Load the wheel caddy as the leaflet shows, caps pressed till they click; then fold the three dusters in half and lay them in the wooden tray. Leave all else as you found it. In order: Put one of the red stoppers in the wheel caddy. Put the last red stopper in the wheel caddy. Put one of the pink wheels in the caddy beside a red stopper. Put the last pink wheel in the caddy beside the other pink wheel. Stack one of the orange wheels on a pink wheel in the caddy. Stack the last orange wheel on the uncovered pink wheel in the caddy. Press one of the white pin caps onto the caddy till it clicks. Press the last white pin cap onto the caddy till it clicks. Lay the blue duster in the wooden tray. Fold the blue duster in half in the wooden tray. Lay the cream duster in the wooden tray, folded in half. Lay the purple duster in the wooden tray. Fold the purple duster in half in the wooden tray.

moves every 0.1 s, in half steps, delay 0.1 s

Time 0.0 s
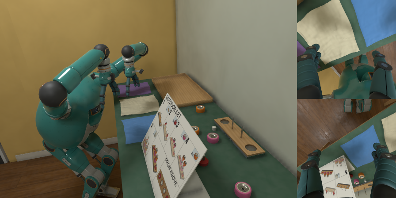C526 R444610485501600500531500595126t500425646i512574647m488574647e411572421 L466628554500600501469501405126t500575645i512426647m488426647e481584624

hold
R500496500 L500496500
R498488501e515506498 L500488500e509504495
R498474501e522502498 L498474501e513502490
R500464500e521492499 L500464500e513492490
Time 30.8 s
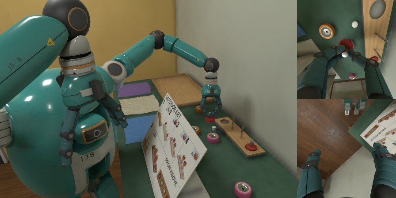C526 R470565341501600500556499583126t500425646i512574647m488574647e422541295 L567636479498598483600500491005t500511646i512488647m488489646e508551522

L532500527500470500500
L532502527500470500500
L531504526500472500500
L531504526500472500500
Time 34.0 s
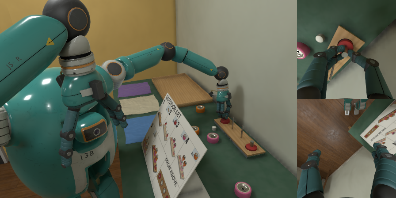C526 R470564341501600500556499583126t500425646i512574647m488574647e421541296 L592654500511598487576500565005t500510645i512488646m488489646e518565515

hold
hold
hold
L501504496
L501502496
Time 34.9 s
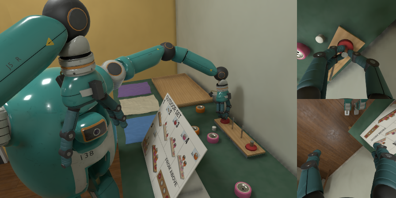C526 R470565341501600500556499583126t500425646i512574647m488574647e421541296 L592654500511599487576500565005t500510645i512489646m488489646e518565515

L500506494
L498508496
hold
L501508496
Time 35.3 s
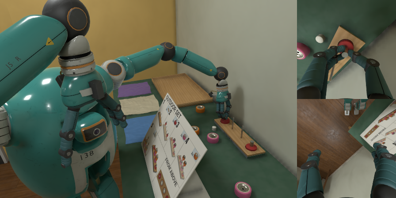C526 R470565341501600500556499583126t500425646i512574647m488574647e421541296 L591654500512598487576499565005t500511645i512489646m488490646e518565515

hold
hold
L501502496
L501500496
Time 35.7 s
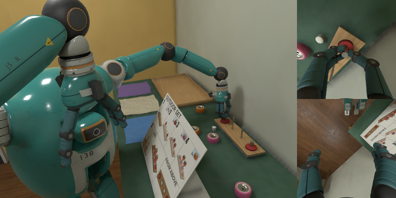C526 R470565341501600500556499583126t500425646i512574647m488574647e421541296 L591654500512598487576500565004t500511645i512489646m488490646e518565515

L501498496
L498496496
L496498499
L496498502
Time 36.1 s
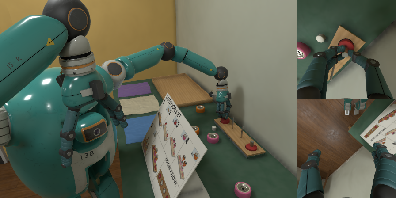C526 R470565341501600500556499583126t500425646i512574647m488574647e421541296 L591654499511598487576500565005t500511645i512489646m488489646e518564515

L497500503
L499502501
L500506500
L500506500
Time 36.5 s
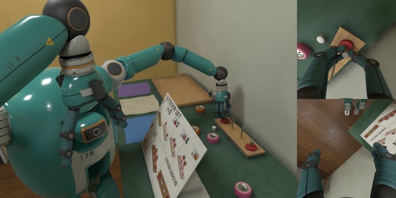C526 R470564341501600500556499583126t500425646i512574647m488574647e421541296 L591654499511598487576500565005t500511645i512489646m488489646e518564516

L500506500
L500506500
hold
hold
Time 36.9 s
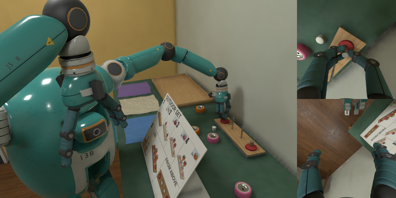C526 R470565341501600500556499583126t500425646i512574647m488574647e421541296 L591655499511598487576500565005t500511645i512489646m488490646e518565516

hold
Lt500496499i500506498m500502499
Lt500501500i500501500m500501500
Lt500502500i500498500m500498500
Lt500503500i500497500m500497500
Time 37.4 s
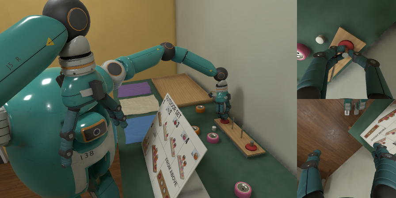C526 R470565341501600500556499583126t500425646i512574647m488574647e421541296 L591655499511598487576500565007t500513646i512489646m488489646e518565515

Lt500503500i500496500m500495500
Lt500509499i500491500m500491500
Lt500510500i500489501m500487500
Li500491501m500491501
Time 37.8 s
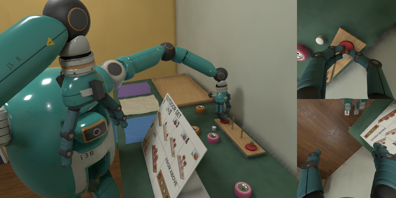C526 R470565341501600500556499583126t500425646i512574647m488574647e421541296 L591655500511599487576500565018t500518645i512483646m488483646e518565515

hold
Lt500502500
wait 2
L500488500t500502500i500498500m500499500
L500476500t500504500i500496500m500496500
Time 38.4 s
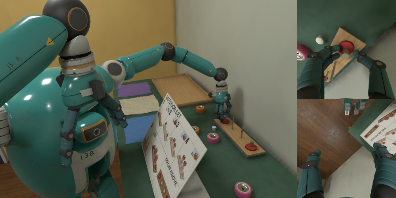C526 R470565341501600500556499583126t500425646i512574647m488574647e421541296 L591655500511599487576500565032t500525645i512476647m488476647e518565515

L497462500t500505500i500495500
L494456500
L493462496t500505500i500495500m500495500
L488472489
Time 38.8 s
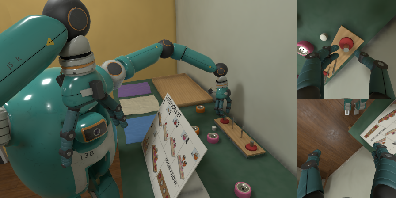C526 R470565341501600500556499583126t500425646i512574647m488574647e421541296 L590648499512598487576500565040t500529645i512472647m488472647e516561517

L480480474t500506500i500494500m500494500
L471484457t500503500i500496500m500496500
L462486441t500506500i500494500m500494500
L458488434t500503500i500496500m500496500
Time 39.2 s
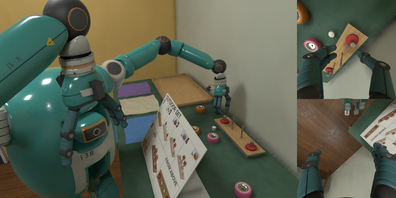C526 R470565341501600500556499583126t500425646i512574647m488574647e421541296 L586643494511599487576500565050t500534645i512467647m488467647e513557519

L458494434t500507500i500494500m500493500
L458500437t500504500i500496500m500496500
L461510439t500507500i500494500m500494500
L461520442t500503500i500496500m500497500
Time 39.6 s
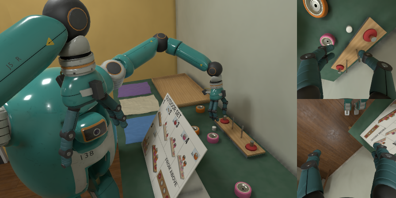C526 R470565341501600500556499583126t500425646i512574647m488574647e421541296 L577642480512598487576499565062t500540645i512462647m488461647e511554520

L464526451t500505500i500494500m500495500
L470528459i500496500
L478524471499500501500t500504500i500496500m500496500
L485518481
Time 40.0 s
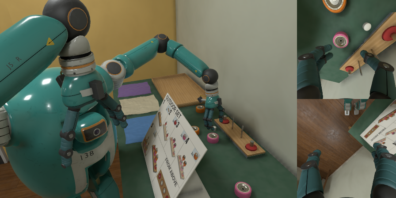C526 R470565341501600500556499583126t500425646i512574647m488574647e421541296 L570647469512598487576499565071t500545645i512456647m488457647e513555519

L491508489
hold
L500500500
hold
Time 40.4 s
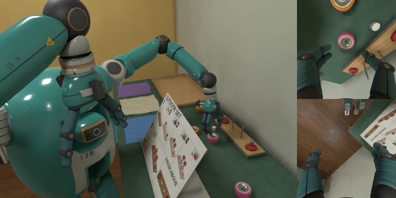C526 R470565341501600500556499583126t500425646i512574647m488574647e421541296 L568649466511598487576500565076t500547645i512454647m488454647e513556519

hold
hold
L500500503
hold
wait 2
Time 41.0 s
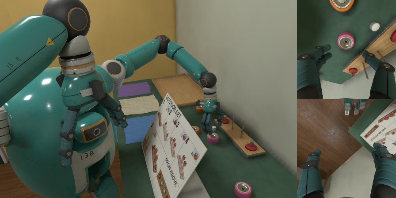C526 R470565341501600500556499583126t500425646i512574647m488574647e421541296 L568649467511598487576500565076t500547645i512454647m488454647e513556519

L499508501
L497516500t500499500
L494526500i500501500
L496532502i500500499
L496536502t500496500i500503500m500502500
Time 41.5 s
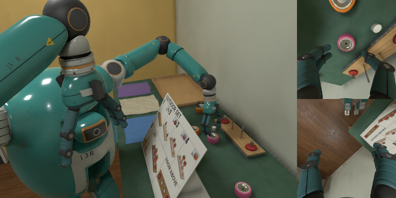C526 R470565341501600500556499583126t500425646i512574647m488574647e421541296 L567652467511598487576500565075t500547645i512454647m488454647e514557519

L497536500t500498500i500502500
L500534500t500497500i500503500
L500528500t500499500i500501500
L500520500t500499500
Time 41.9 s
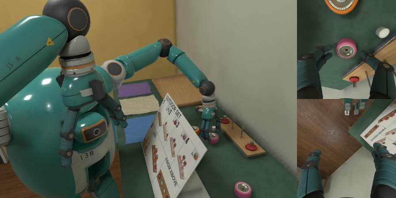C526 R470565341501600500556499583126t500425646i512574647m488574647e421541296 L567660467511598487576500565071t500544645i512456646m488456647e516561518

L500512500t500501500
L500506500
hold
hold
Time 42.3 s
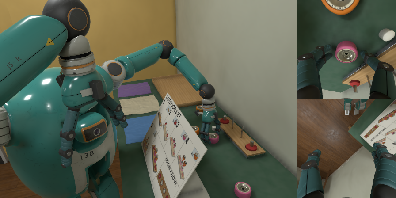C526 R470565341501600500556499583126t500425646i512574647m488574647e421541296 L567663467511598487576500565070t500544645i512457646m488456647e517562517

Lt500496500i500504500m500504499
Lt500495500i500505500
Lt500495500i500505500m500505500
Lt500495500i500505500m500505500
Lt500495500i500505500m500505500
Lt500495500i500505500m500505500
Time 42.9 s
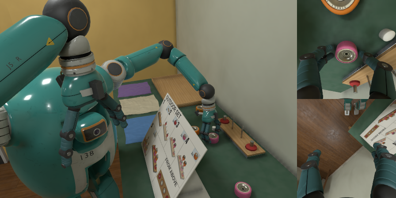C526 R470565341501600500556499583126t500425646i512574647m488574647e421541296 L567663467511598487576500565061t500539645i512462646m488461647e517562517

Lt500495500i500505500m500505500
Lt500495500i500505500m500505500
Lt500501500i500505500m500505500
Lt500499500i500501500m500501500
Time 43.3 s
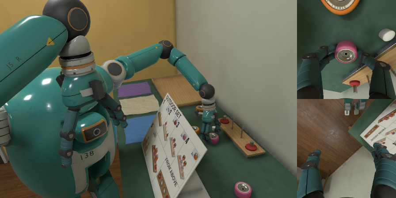C526 R470565341501600500556499583126t500425646i512574647m488574647e421541296 L567663467511598487576500565051t500535646i512468647m488467647e517562517

Lt500495499i500502500m500503500
Lt500490498i500504499m500504499
Lt500489498i500505499m500505499
Li500506499m500506499
Li500507499m500508499
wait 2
L500484500
